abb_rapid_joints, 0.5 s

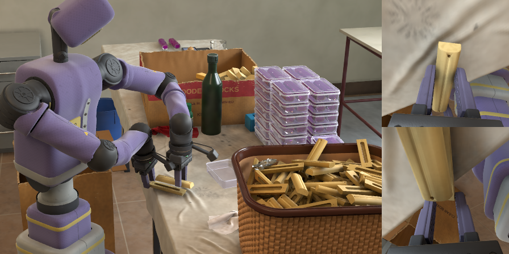R joints 58 -23 -102 77 -129 73 -78, 170 220 739, -2 25 -97, 7 -97 -25, 23. L joints 36 68 -53 123 61 -83 -124, 278 228 769, 0 0 -100, 10 -99 0, 23. Torso joints 295. Camera 1179 -1156 1632, -49 78 -39, 85 53 1
T_ROB_R: MoveAbsJ [57.8,-23.3,-102.3,77.3,-128.7,72.9,-78.0], vmax, fine, tool0;
T_ROB_R: g_MoveTo 23.4;
T_ROB_L: MoveAbsJ [36.1,67.9,-53.4,122.9,61.5,-83.0,-124.4], vmax, fine, tool0;
T_ROB_L: g_MoveTo 23.0;
Set_torso [295.5];

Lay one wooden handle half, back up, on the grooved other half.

T_ROB_R: g_MoveTo 0.0;
T_ROB_L: MoveAbsJ [33.7,68.9,-54.6,124.2,59.2,-80.5,-124.7], vmax, fine, tool0;
T_ROB_L: g_MoveTo 0.0;
